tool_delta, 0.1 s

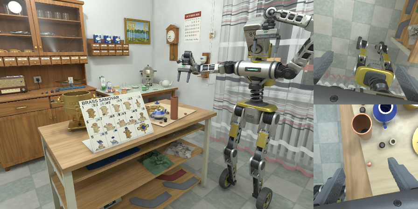R 209 217 1496, -19 96 -22, -76 0 65, 76. L 648 -5 1158, 0 100 0, -62 0 79, 110. Base. Camera 524, 0 27 96, 100 1 0

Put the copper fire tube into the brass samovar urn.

R503500509500500500500 L501500500500500500500 B501500500
